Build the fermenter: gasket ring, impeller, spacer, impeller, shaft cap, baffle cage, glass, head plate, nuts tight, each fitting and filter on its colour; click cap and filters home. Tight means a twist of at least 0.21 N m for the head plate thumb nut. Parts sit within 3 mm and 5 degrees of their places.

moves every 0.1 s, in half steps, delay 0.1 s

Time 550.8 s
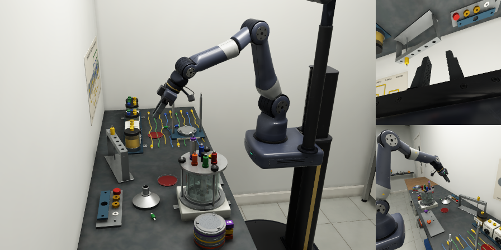C524 R465643595447584496508500400030e571563631

R416516568501502497500
R416516568501504497500
R414518568501504497500
R416520568499502496500
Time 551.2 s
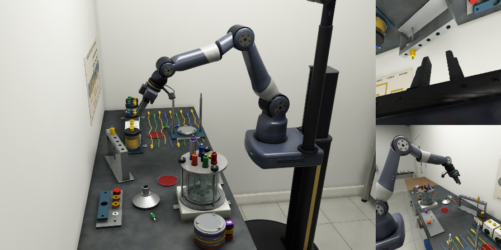C524 R446647610449586497506501400030e557570632

R416522568499502496500
R418524567501502497500
R419528565501502497500
R421534564499504498500
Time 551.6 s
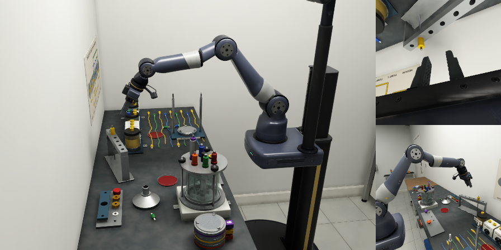C524 R428653624452588498505500400030e541581636

R426542560499504498500
R449540541
R474532522
R491514510
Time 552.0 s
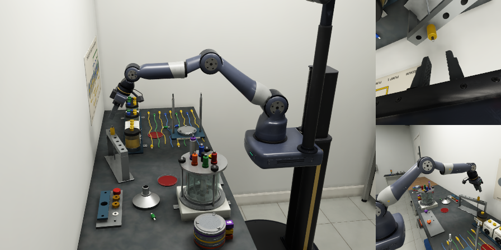C524 R414663635453588498503500400030e526598641

R499504503502500499500
hold
hold
hold
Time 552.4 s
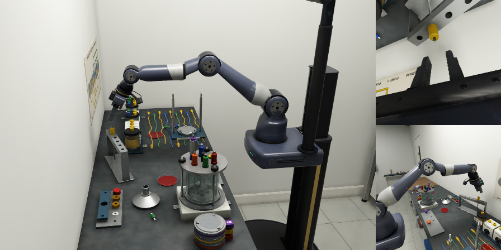C524 R414663635454589499503500400030e525599641

hold
R504496501
hold
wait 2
R503516501
